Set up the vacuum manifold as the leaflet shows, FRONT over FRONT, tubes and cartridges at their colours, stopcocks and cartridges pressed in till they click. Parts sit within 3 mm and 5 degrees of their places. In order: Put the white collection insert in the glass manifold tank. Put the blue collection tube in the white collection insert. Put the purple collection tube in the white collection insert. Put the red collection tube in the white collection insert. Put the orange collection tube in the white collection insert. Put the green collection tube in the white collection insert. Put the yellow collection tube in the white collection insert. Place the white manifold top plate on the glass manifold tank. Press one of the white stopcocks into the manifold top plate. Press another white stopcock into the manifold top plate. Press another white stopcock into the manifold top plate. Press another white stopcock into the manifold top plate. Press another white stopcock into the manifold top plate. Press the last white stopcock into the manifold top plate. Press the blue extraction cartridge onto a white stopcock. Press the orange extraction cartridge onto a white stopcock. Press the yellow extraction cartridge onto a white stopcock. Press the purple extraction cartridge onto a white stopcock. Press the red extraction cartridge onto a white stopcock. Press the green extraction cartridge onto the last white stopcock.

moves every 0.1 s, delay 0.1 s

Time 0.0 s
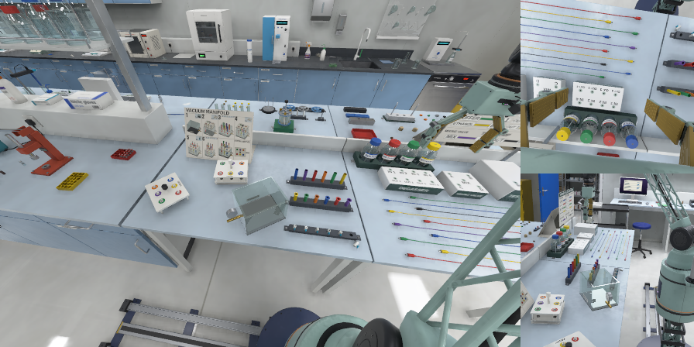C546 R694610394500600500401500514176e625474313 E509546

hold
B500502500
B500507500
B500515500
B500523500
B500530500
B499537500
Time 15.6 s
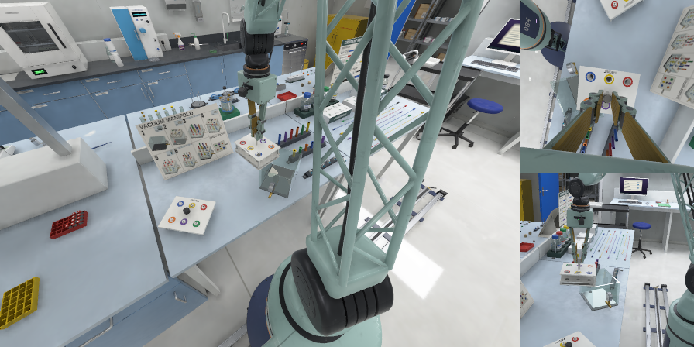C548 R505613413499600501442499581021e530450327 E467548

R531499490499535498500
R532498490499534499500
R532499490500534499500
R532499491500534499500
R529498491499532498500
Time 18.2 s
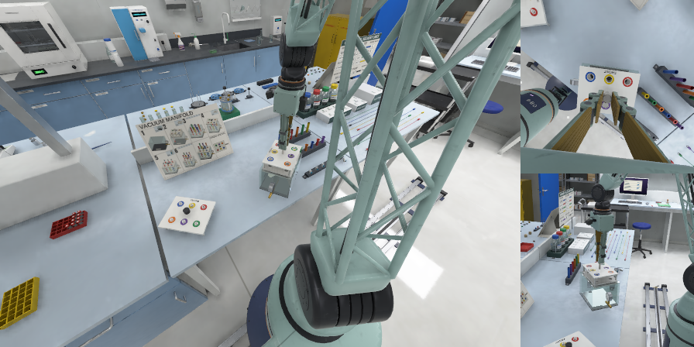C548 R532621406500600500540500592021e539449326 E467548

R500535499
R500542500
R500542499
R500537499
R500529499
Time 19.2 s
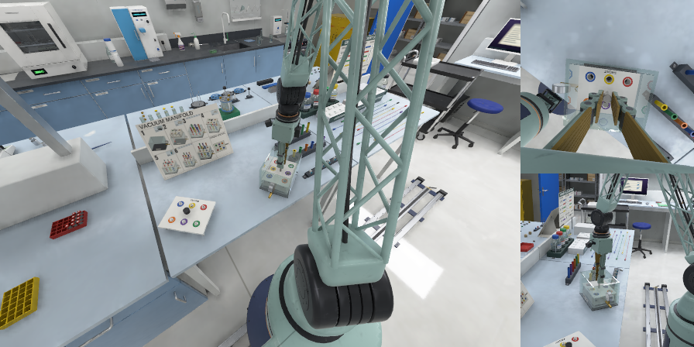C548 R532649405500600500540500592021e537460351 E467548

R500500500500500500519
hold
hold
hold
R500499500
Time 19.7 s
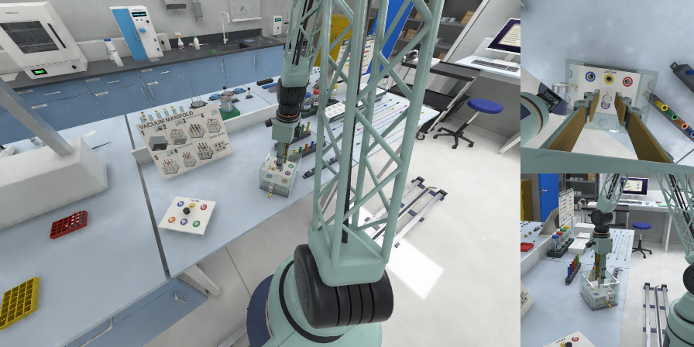C548 R532649405500600500540500592040e537460351 E467548

R500494500
R500487500
R500477501
R501471505500500500497
R501475516
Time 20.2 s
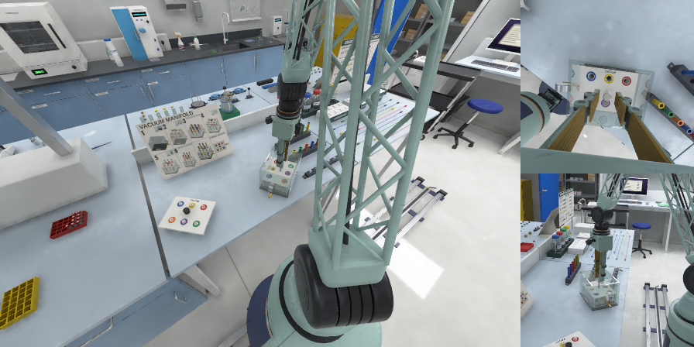C548 R532643406500600501540500592040e537456344 E467548

R502485528
R502495542
R503498550
R503501555
R503501556
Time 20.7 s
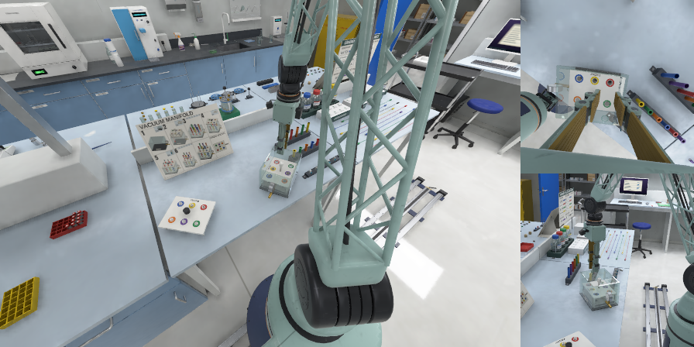C548 R533636424500600499540501592037e538461353 E467548

R504501556
R503501556
R503501556
R503501555
R504501554
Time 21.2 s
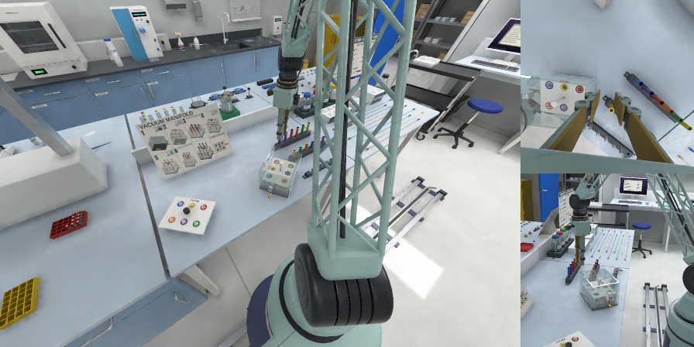C548 R535636453500600498540502592037e539472370 E467548

R504504551
R503512541
R502520528
R500522514
R500517505
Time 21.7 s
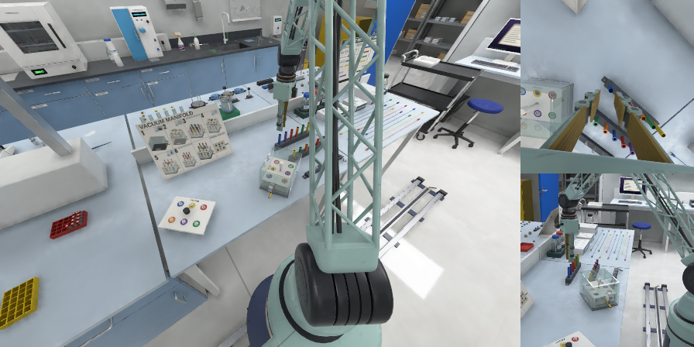C548 R536642473500600498540502592037e539483383 E467548

R500510500
hold
hold
hold
hold
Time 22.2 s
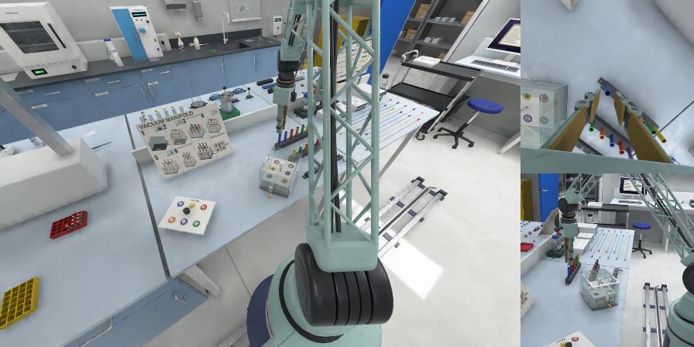C548 R536645474500600500540500592037e539484384 E467548

R500504500500500500493
R500509500
R499515501
R499518500
R499516500
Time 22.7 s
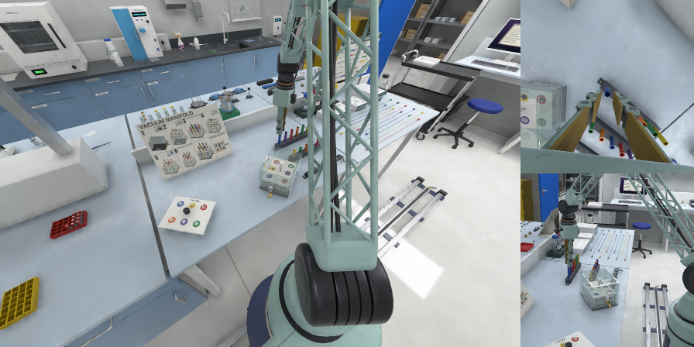C548 R536649474500600500540500592030e539486387 E467548

R500512500
R500506500
hold
hold
R500499500500500500470
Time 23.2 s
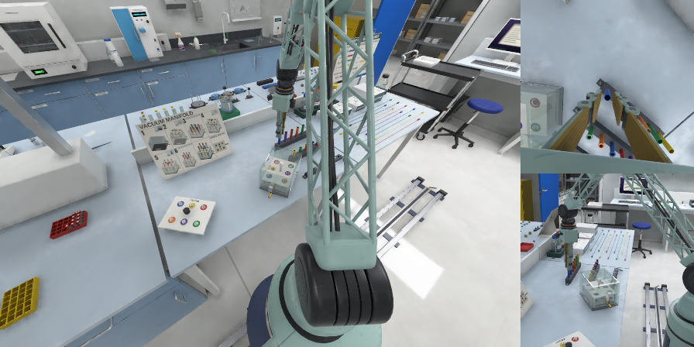C548 R536654474500600500540500592030e539488388 E467548

hold
hold
hold
hold
hold
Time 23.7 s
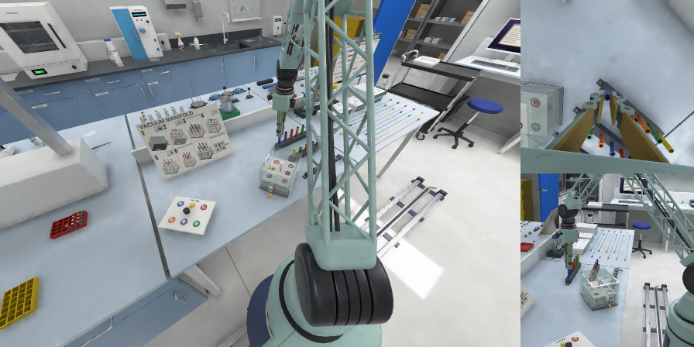C548 R536653474500600500540500592014e539488388 E467548

R500499500
R500494500
R500485500
R500470500
R500458500
R500448499
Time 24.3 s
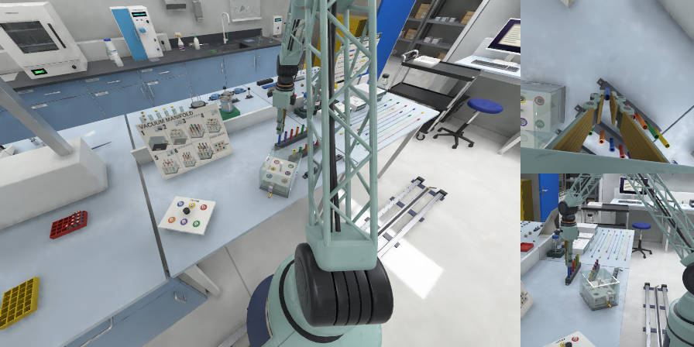C548 R536645474500600501540499592014e539482382 E467548

R500445498
R498446490
R495453479
R491465464
R488478452
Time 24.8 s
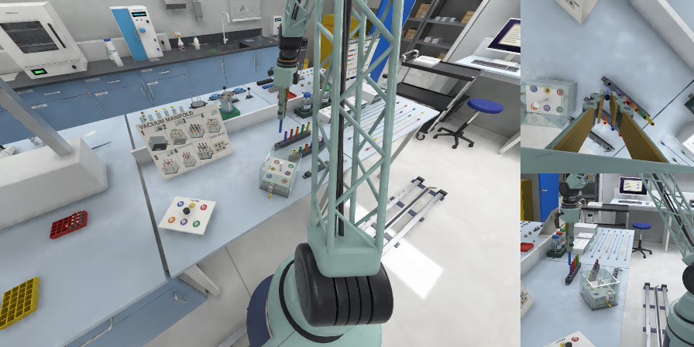C548 R534619468500600501540499592014e539469365 E467548

R487489445
R486494443
R486496443
R486496443
R487496442
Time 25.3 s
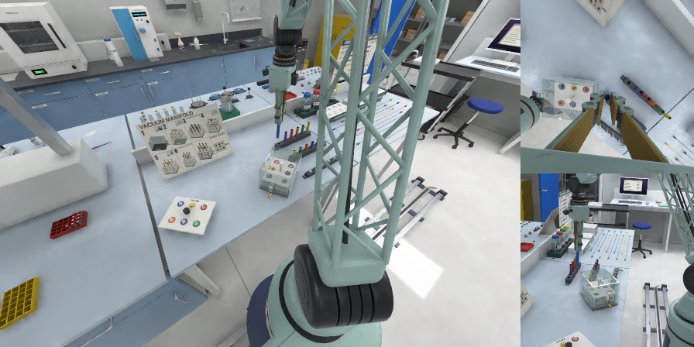C548 R528614440501600502540498592014e536456343 E467548

R487496442
R487496442
R486496443
R487498445
R488503450
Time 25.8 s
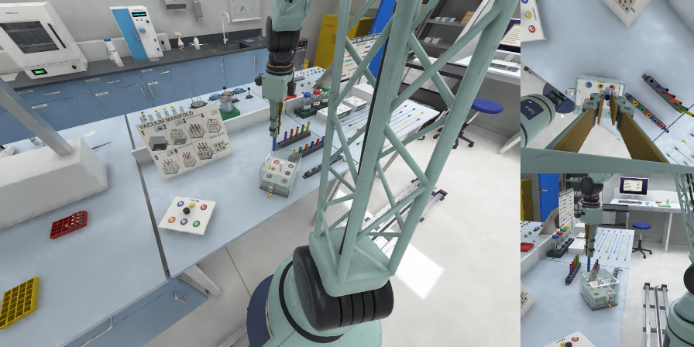C548 R521612411501600502540497592014e535447321 E467548

R491516462
R494530476
R497541490
R499544497
R500535500
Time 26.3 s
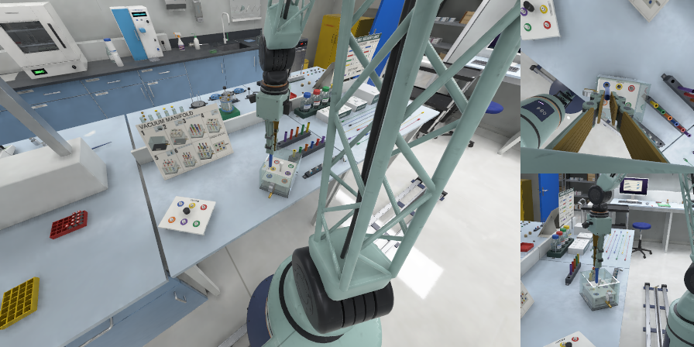C548 R517624397500600500539500592014e532449326 E467548

R500522499
R500509499
hold
hold
hold
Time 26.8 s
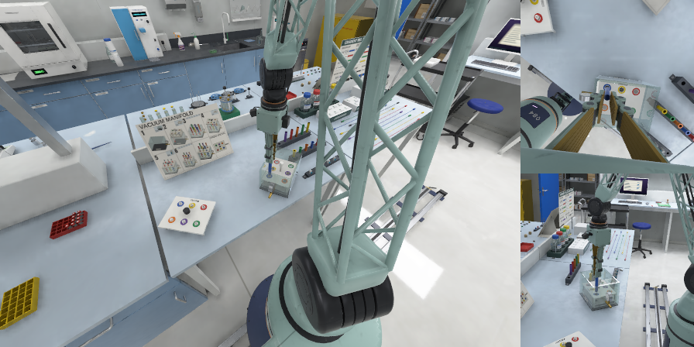C548 R517633397500600500540500592014e531451331 E467548

hold
R500506499
R500511499
R500515500
R500517500
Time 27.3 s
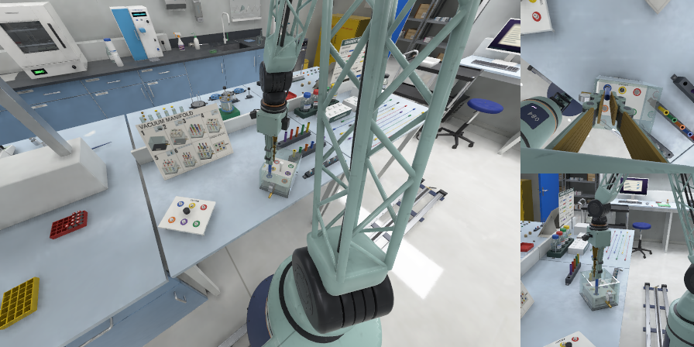C548 R517636396500600500540500592014e530452335 E467548

R500525500
R500531500
R500528500
R500520500
R501509499
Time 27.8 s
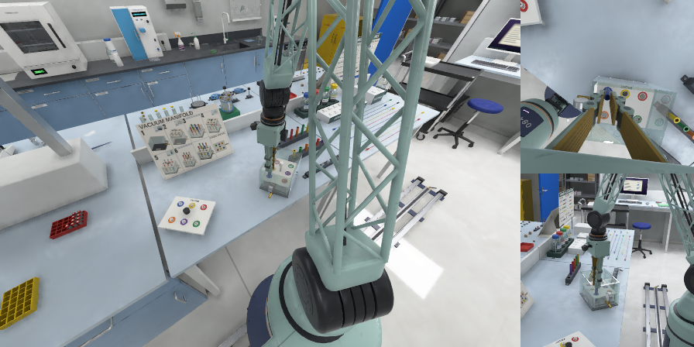C548 R517649397500600499540501592014e528458347 E467548

hold
hold
R500501500
R500501500500500500510
R500500500500500500508
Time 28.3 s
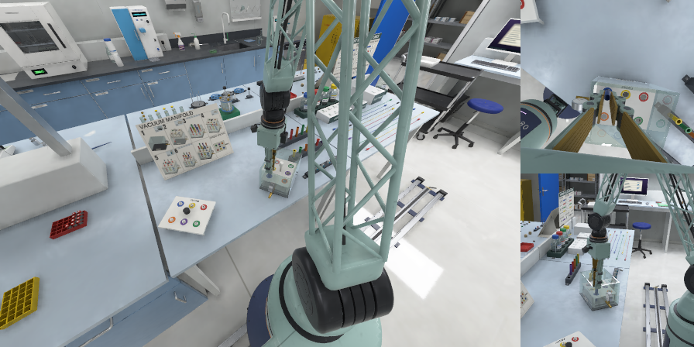C548 R518650396500600500540500592014e528459347 E467548

hold
hold
hold
R499495499
R500487500
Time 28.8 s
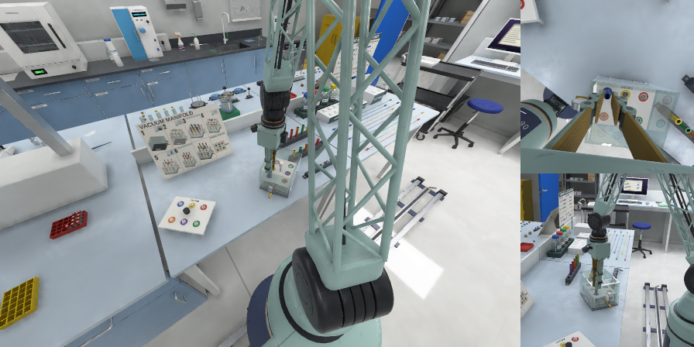C548 R518649396500600500540500592022e528458346 E467548

R500476500
R501469504500500500508
R504474513
R508484525
R513495539
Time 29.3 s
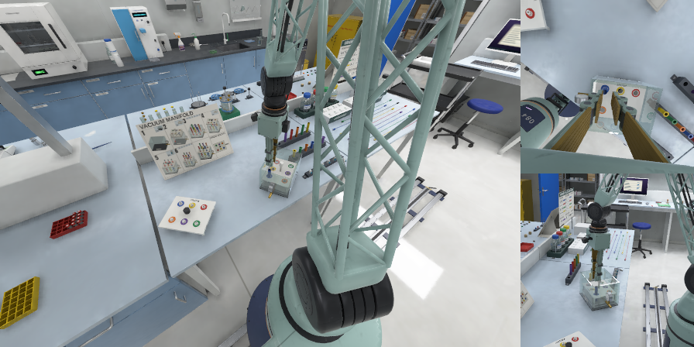C548 R519638402500600501540500592030e531454338 E467548

R516499547
R518502552
R518502553
R518501553
R518502554
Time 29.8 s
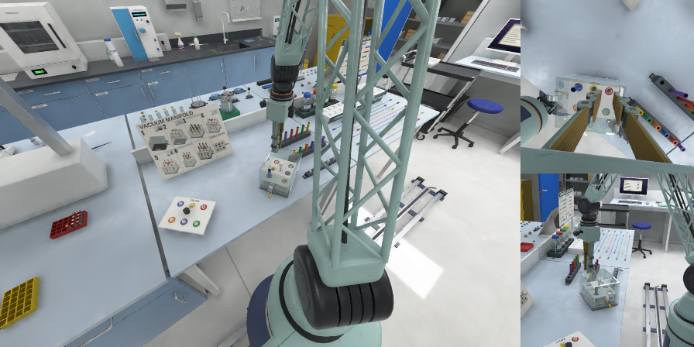C548 R527637424499600498540502592030e535460351 E467548

R519502554
R519502553
R518502553
R518502553
R518503554
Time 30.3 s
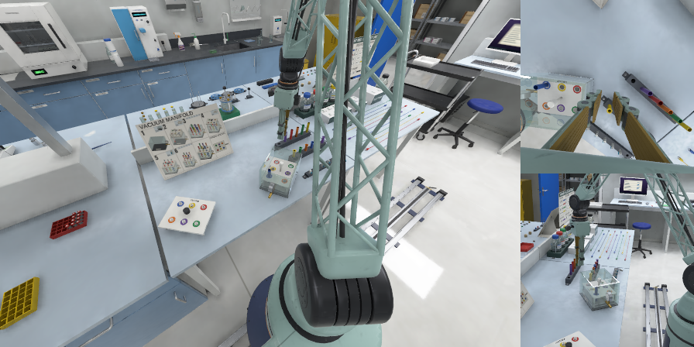C548 R536638451499600498540502592030e539470367 E467548

R518502553
R517504551
R516507546
R512516534
R506525522
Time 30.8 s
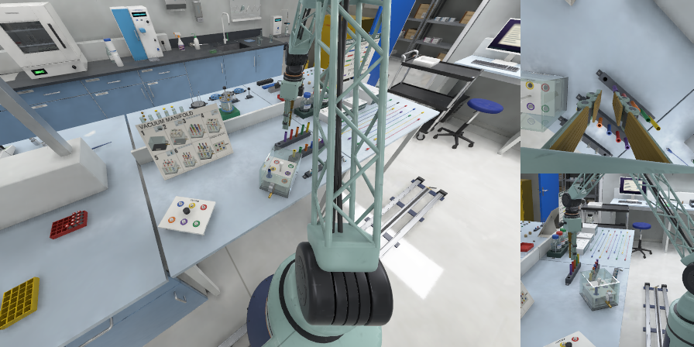C548 R545641478499600498539503592030e545485385 E467548

R503525510
R501518503
R500508499
R499503499
hold
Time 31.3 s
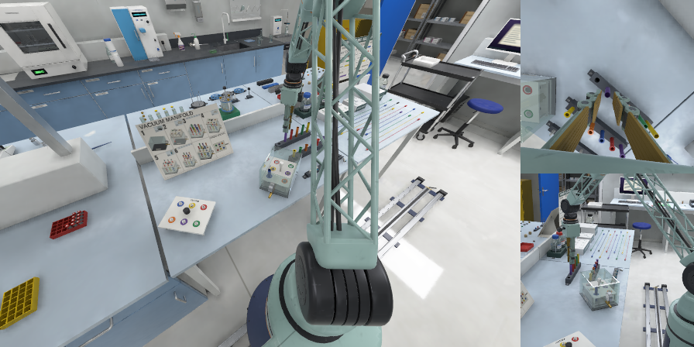C548 R546649480500600499539501592030e545489390 E467548

R500500500
hold
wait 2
R500504500
R500509501
R499512501
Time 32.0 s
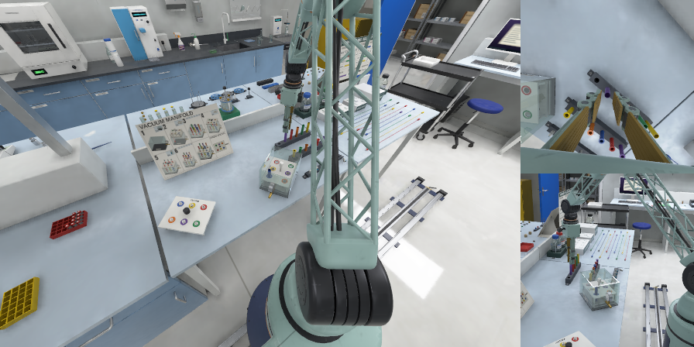C548 R546650480500600500539500592030e545490390 E467548

R499511500
hold
hold
hold
R500500500500500500470
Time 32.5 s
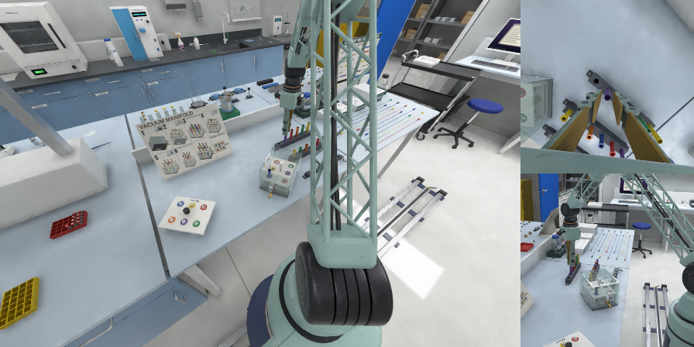C548 R546653480500600500539500592030e545491391 E467548

hold
hold
hold
hold
hold
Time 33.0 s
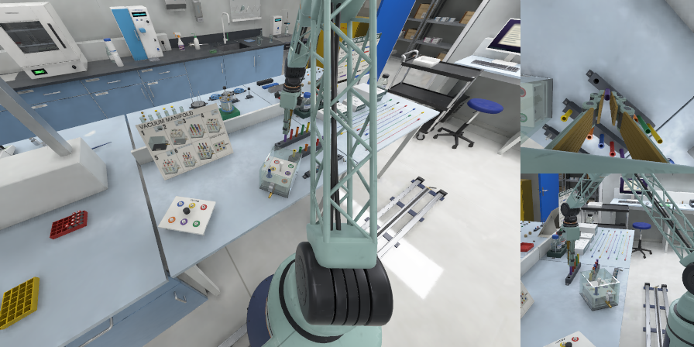C548 R546653480500600500539500592014e545491391 E467548

R500499500
R500494500
R500486500
R500473500
R500462499
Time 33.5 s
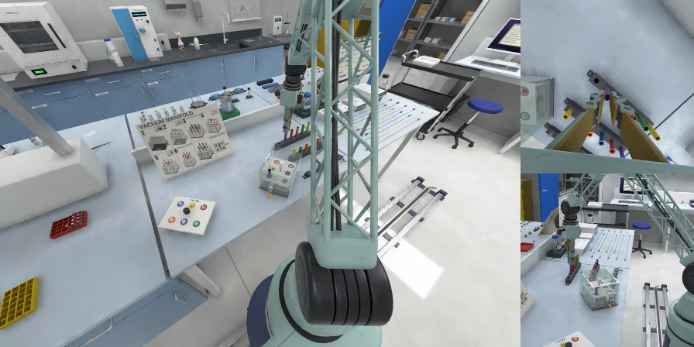C548 R546650480500600500539500592014e545490390 E467548

R500452494
R499449487
R498456474
R498466461
R497477451
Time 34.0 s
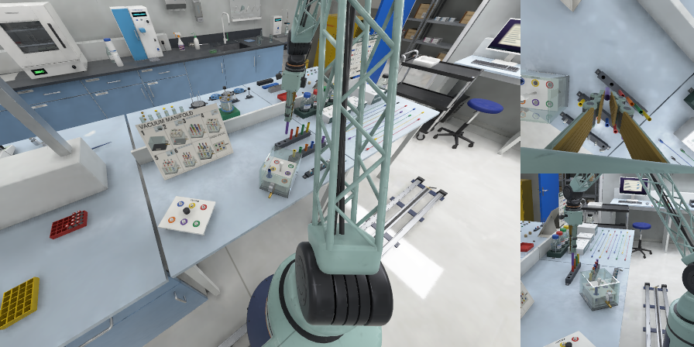C548 R545626471500600502540498592014e544474372 E467548

R497484446
R496488445
R496489444
R496488445
R497489445
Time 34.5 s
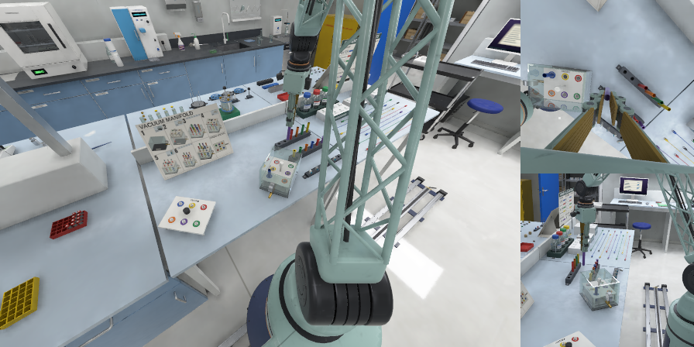C548 R543618443500600502540498592014e543459350 E467548

R497489445
R497489444
R496488444
R496489446
R497494451
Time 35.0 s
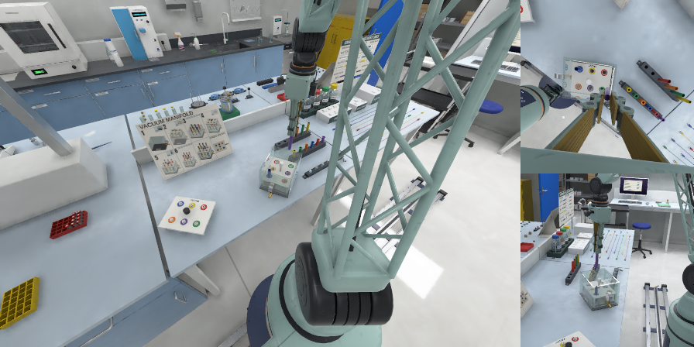C548 R542612415500600503539498592014e543448326 E467548

R498502458
R499518471
R499533483
R499542494
R499542498
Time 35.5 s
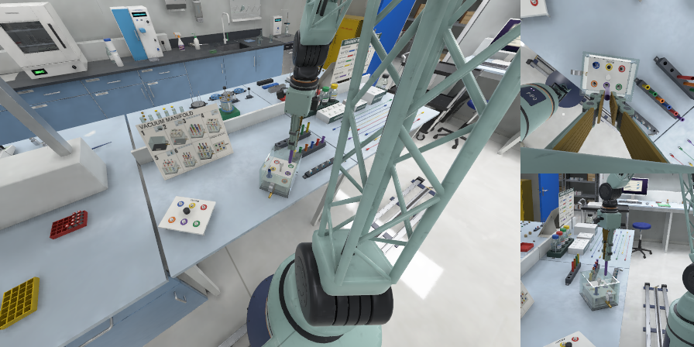C548 R541623402500600500539500592014e542448326 E467548

R500532499
R500520500
R500508499
hold
hold
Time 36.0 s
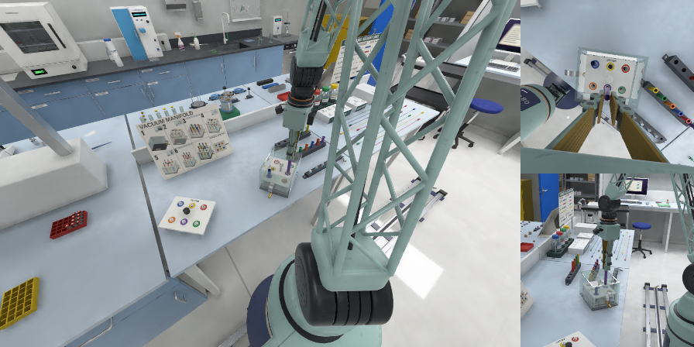C548 R541633401500600500540500592014e542452334 E467548

hold
hold
R501505500
R501511500
R501516500
R500518500
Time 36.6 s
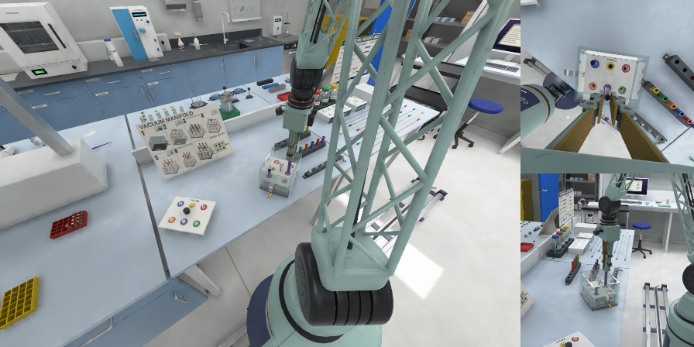C548 R541636401500600500539500592014e542453337 E467548

R500524500
R500530500
R500529500
R500520499
R500509499
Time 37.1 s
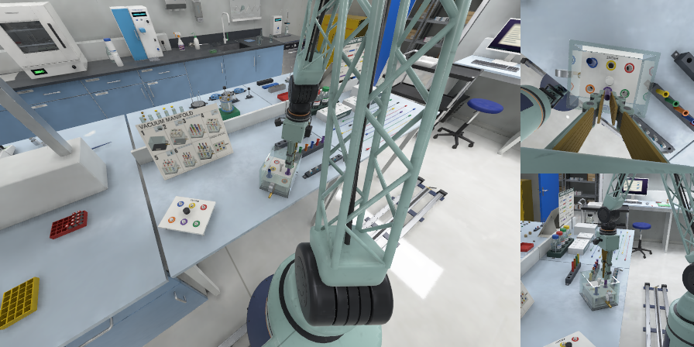C548 R541649401500600499539501592014e542459349 E467548

hold
R500500500
hold
R500500500500500500510
R500500500500500500508
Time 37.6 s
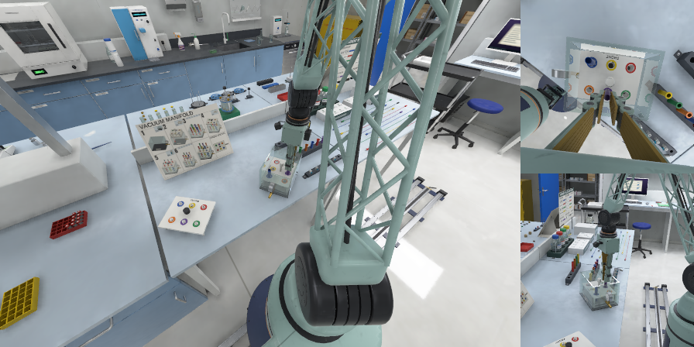C548 R541650401500600500539500592014e542459350 E467548

hold
hold
R500499500
R500494500
R500487500
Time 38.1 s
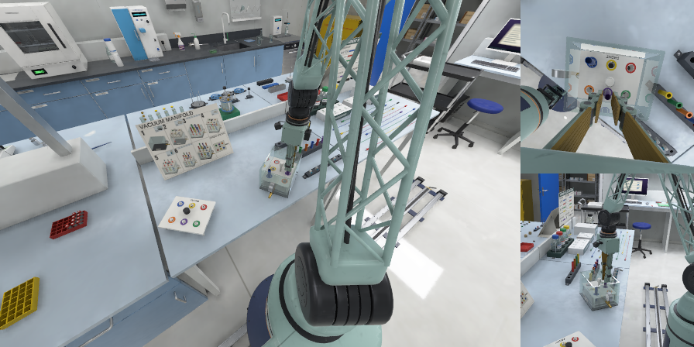C548 R541650401500600500539500592022e542459349 E467548

R500475500
R501468502500500500507
R502470510
R504480522
R506492536
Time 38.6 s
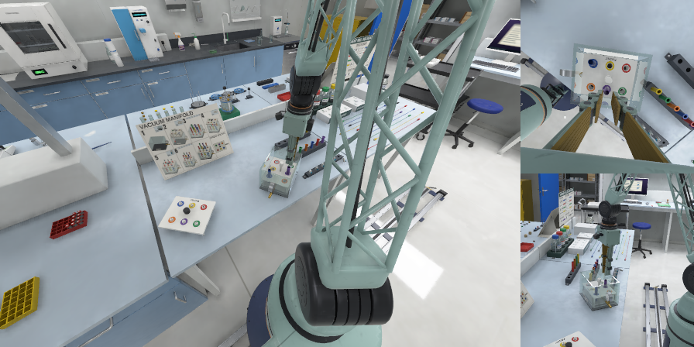C548 R542637404500600501539499592029e543454339 E467548

R508499547
R509503553
R509504555
R509503555
R510503556
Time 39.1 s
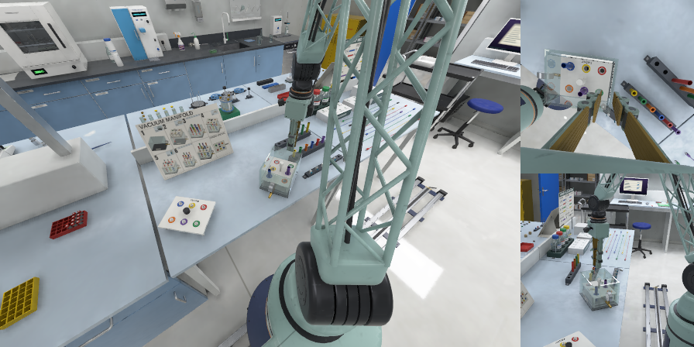C548 R546636428500600498539502592029e545462356 E467548

R510503556
R510503555
R509504556
R509504555
R509503555
